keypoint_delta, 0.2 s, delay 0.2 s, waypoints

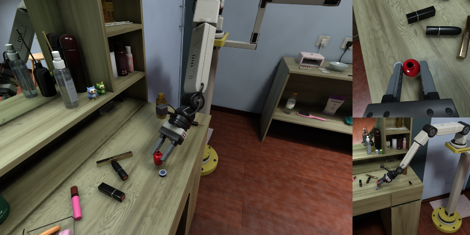R -35 378 372, -51 57 -65, -79 0 61, 27. Camera 425, 2 56 83, 100 -3 0

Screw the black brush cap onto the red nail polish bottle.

R545512549472500522516500490
